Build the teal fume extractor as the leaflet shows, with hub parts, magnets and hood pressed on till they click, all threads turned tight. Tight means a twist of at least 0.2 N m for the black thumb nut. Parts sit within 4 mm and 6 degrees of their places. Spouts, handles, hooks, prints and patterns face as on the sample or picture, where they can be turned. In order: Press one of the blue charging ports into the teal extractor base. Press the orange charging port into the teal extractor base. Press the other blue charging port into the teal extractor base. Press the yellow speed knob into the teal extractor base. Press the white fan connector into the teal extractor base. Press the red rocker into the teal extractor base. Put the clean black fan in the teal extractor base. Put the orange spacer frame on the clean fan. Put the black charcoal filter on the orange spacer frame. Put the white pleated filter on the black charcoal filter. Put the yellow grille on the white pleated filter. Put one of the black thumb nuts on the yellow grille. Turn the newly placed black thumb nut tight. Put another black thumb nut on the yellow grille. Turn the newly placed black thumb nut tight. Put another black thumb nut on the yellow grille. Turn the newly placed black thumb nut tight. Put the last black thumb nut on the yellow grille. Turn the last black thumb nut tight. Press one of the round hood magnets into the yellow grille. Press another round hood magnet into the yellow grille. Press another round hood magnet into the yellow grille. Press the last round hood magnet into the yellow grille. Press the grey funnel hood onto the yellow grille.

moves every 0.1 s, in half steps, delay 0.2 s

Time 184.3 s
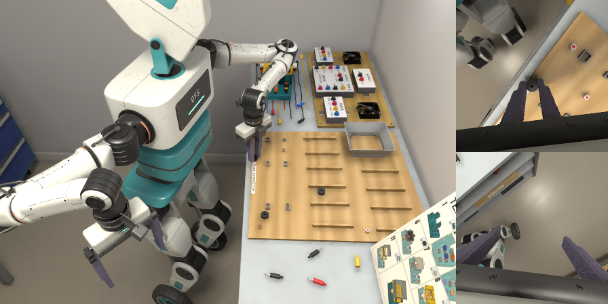C545 R435699356500600500427500432128e367661369 L510749489500600500576500565023e541682557

L502488501500498500493
L508476508500492500504
L532468524500476500500
L556468545501460502500
L569476564501444502500
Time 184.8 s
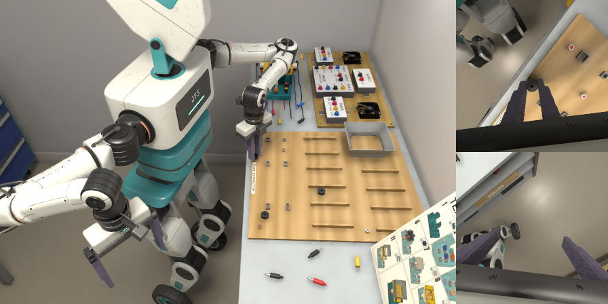C545 R435699356500600500427500432128e367661369 L510747490501600500574500567023e541680559

L573482575500432500500
L565484586499426498500
L553482595502420499500
L538482601502418499500
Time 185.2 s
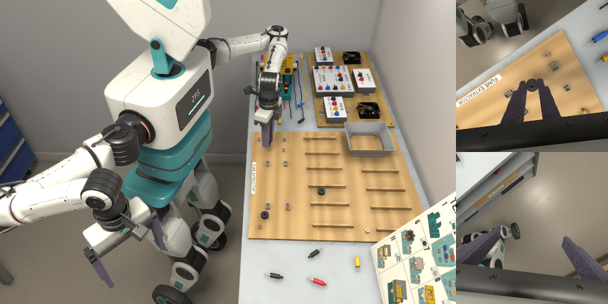C545 R435699356500600500427500432128e367661369 L524741503499600500542501591023e533675578

L531482604502416499500
L521482606502416499500
L515482608502416499500
L509482608502416499500
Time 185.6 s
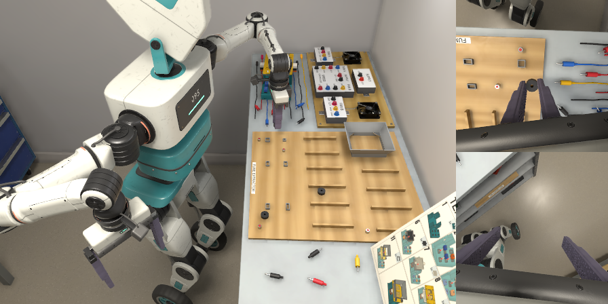C545 R435699356500600500427500432128e367661369 L534737525500600499481501598023e515670598

L505482609500416500500
L503482609501416502500e401488533
L501482610502416501500e409494523
L499482610502418499500e411496516
